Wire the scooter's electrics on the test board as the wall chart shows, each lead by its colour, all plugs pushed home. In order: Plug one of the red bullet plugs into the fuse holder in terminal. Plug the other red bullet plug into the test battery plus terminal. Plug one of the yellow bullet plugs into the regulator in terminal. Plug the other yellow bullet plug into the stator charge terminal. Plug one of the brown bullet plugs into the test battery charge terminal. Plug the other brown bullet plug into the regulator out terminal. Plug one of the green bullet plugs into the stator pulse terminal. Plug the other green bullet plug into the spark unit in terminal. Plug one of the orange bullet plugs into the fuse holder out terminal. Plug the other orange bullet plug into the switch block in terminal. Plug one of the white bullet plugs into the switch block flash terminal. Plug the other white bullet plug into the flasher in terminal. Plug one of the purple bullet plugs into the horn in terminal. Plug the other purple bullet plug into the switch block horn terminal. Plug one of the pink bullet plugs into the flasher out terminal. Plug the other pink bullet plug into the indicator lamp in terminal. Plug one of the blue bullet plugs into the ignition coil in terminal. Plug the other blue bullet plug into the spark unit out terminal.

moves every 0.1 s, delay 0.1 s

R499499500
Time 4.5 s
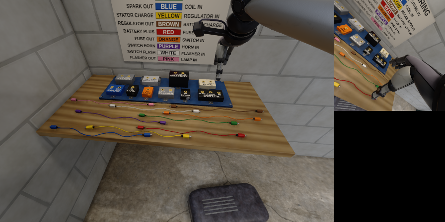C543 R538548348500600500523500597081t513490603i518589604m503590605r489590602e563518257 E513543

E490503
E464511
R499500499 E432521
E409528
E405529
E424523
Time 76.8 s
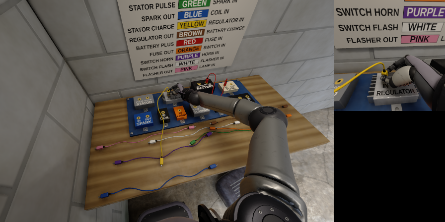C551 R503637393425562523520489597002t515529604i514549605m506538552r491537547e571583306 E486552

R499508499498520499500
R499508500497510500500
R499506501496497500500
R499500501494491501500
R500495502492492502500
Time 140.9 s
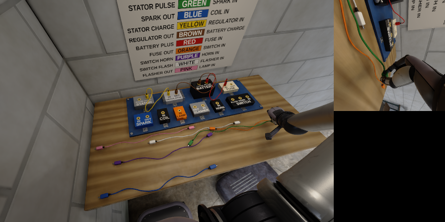C551 R623633342552584514487492599004t513527604i513549605m506537556r492535550e585536280 E486552

R431475494509514520500t500508498i501493498r500501499e462465500
R429477495509513519500t500509497i501492497m500500498r500501498e464470497
R428480496509512518500t501510497i502490497e461473500
R427482497509512518500t501511496i502489496m500500498e461477500
R426484498509511518500t501511496i502488496r500500499e462480500
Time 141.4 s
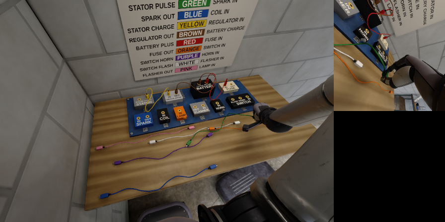C551 R598625341534593517507480598004t513527604i513549605m506538554r492536548e569522280 E486552

R425486499509511518500e466483499
R425487500509511517500
R425489501509511517500
R425491502508510517500
R424492503508510517500
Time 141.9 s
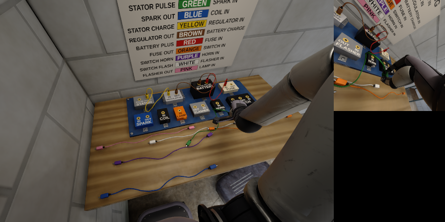C551 R566619341513596526529471591003t513527604i513549605m506538553r492536547e555516281 E486552

R424493505507510517500
R424494506507510517500
R424495508507510518500
R424496509507510518500e474506511
R425498511507510519500e477509514
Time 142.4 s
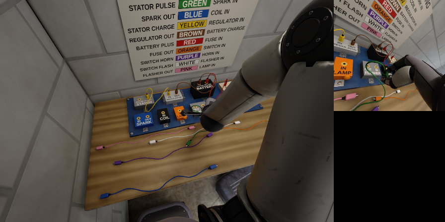C551 R537617344495594535548471583003t513527604i513549605m506538553r492536547e540514283 E486552

R425499512506511519500e475512516
R426501514506511519500
R426502516506511519500
R426504519506511520500
R427505522507512520500
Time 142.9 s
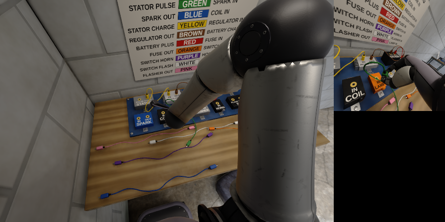C551 R508617350479587545566479572003t513527604i513549605m506538553r492536547e530519289 E486552

R429507525507513520500
R431509528508513520500
R434511533508513520500
R437513538509513519500
R444516544508511517500
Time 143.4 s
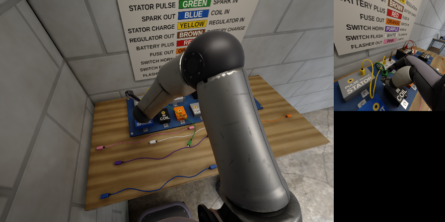C551 R481620362466574558581492558003t513528604i513549605m506538553r492536547e516530297 E486552

R451518548507510514500
R462517547505506509500
R474515542
R485510529
R494505517
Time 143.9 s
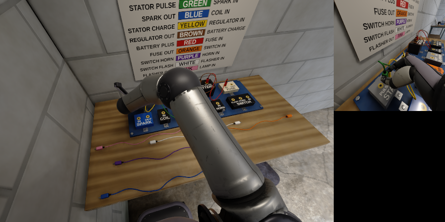C551 R464626379463565566588501548003t513528604i513549605m506538553r492536547e506550304 E486552

hold
Rt502507498i501493497
R500499500501500500500t502504499i501496499
Rm500500501r500500501
Rm500500502
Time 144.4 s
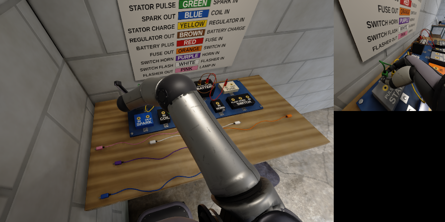C551 R463627383463564567587500549004t514527604i513550605m506538553r492536547e505555305 E486552

Rt500504499r500500502
R499500498
R497507497502500497500
R494513496503500495500
R494517497e494521502
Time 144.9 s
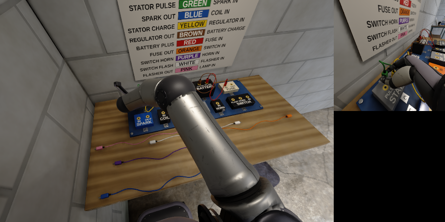C551 R463628382463564568587499548004t514527604i514550605m506538555r492536549e504555305 E486552

R496516498502500497500e499520504
R498513498
R501510499
R500508499
R500506499
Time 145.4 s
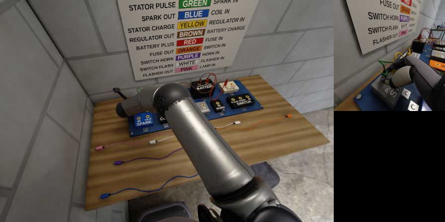C551 R462634382466564569587495548004t514527604i514550605m506538555r492536549e503562305 E486552

hold
Rt499505499i500494498
Rt499507499i500493498
Rt499508498i501492497m500500499r500500499
Rt499509497i501491497r500500498
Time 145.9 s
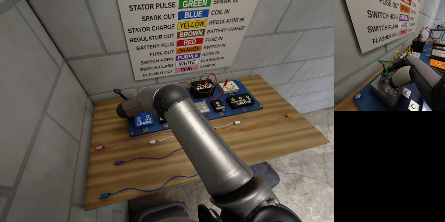C551 R462635382466563569587495548004t514527604i513549605m506538555r492536549e503563306 E486552

Rt499510496i502490496m500500498
R500502499500499500500t500514495i503486494
R500502500500494499500t501521492i504480491
R500503500501491498500i503479490
R499504500502498497500t500522491
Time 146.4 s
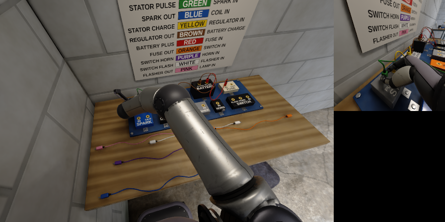C551 R462635382464563568586494551003t514528604i514549605m506538553r492536547e503563306 E486552

R498505499502507496500e493518499
R496506499502516496500i503479490e488530496
R497507498501518496500e488536497
R498507498500515497500
hold
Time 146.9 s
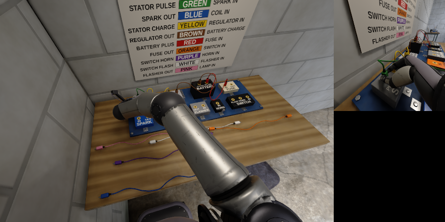C551 R461635383475562574591489540002t515528604i514549605m506538553r492536547e501568306 E486552

hold
hold
hold
hold
R501506500500492499500t500523490i505477489
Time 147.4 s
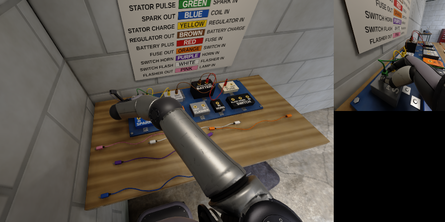C551 R461636382480563575593488535002t515528604i513549605m506537553r492536547e499572305 E486552

R502507500500484499500t500524489i505475488
R503508501500478498500i505475487
R503509501500478498500
R501509499499489498500
R498509498499504499500
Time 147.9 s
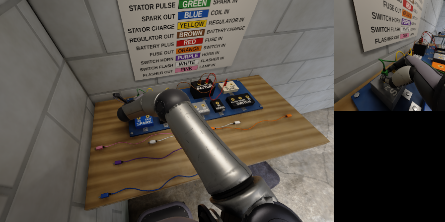C551 R461636383466562571583485553002t516529603i514549605m506537553r492536547e503567307 E486552

R497508498498516500500t497523490
R498508499498520501500
R499508499497509501500
R501506500497496502500
R502500500496491505500
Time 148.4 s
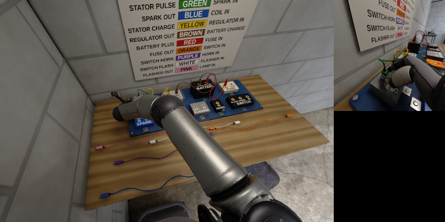C551 R462637382476562574590486541002t516529603i514549605m506537553r492536547e501571306 E486552

R502495499495493507500
R501494499496496507500t497524489i505474486
R500496499
R500500499500499500500t497517493i503480491r500501499
R500505499502500497500t498513495i503484493
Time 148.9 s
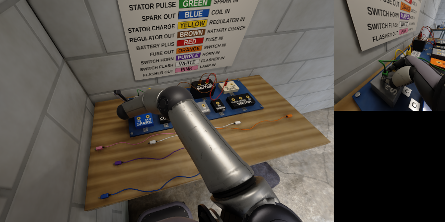C551 R462636382466564569587495548002t513529604i513549605m506537553r492536547e505565307 E486552

Rt502512496i501486495
R500505499t502516495i501483493
Rt502519494i503481492
Rt501521492i502478490
Rt501524490i502476488
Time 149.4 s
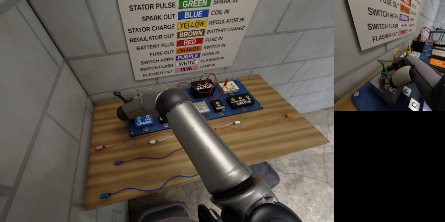C551 R462637382467563571587491548002t515528604i513549605m506537553r492537546e504567307 E486552

Rt501526488i505473486
Ri505474486r500500501
Rt500518492i503481491m499500502r500499502
Rt498504498i500497497m499499506r500497505
Rt497493501i498508500r500499505
Rt497492501i497509500m500499507r500498506
Rt497492501i498509501m500499503r500499505
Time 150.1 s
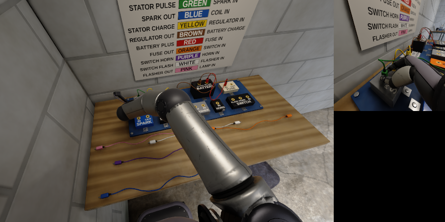C551 R462637382467563570587491548005t515527604i514551605m505536558r492534551e504567307 E486552

R500499499t499496500i499504500m500500502
Rt500499500i500501500m500501501
Ri500499500
R500497499499500501500m500500501
R502493498498500503500m500500501
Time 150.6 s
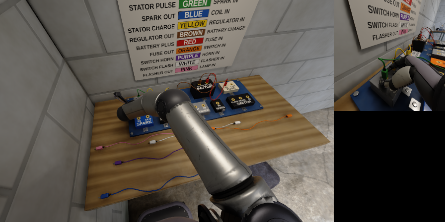C551 R462638382467563570587491548015t513520605i513559605m505536562r492533556e504567307 E486552

R508485489
R517478479498500502500
R529473468494499498500
R540472461489499495500
R548475458483498491500
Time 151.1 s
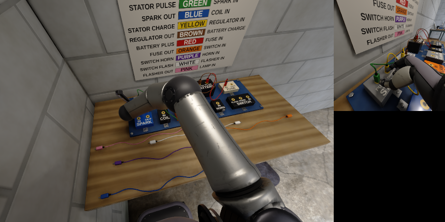C551 R467632376466566567587495549015t513520605i513558605m505536562r492533556e509558307 E486552

R552480458478497488500
R552486460475496486500
R552490462473495484500
R551494464472495483500
R551496466471495482500
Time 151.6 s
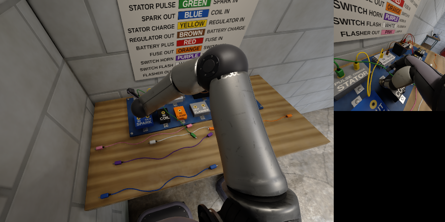C551 R487626360476587544584496554015t513520605i513558605m505536562r492533556e525539305 E486552

R550499467471495482500
R550502469471495482500
R548504470472495481500
R547507471472495480500
R545509472472495479500
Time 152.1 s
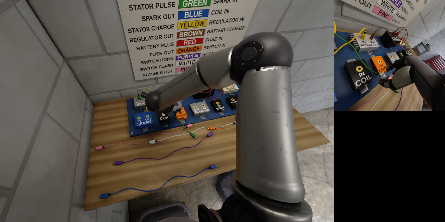C551 R507627347498600507579497561015t513520605i513558605m505536562r492533556e538533303 E486552

R544511473472495479500
R541515475473495479500
R538518478474495479500
R532522481477495481500
R524524485481495483500
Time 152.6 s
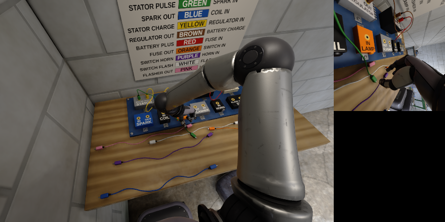C551 R525632336526593473574499567015t513520605i513558605m505536562r492533556e541536304 E486552

R515519490487497488500
hold
hold
hold
R500500499
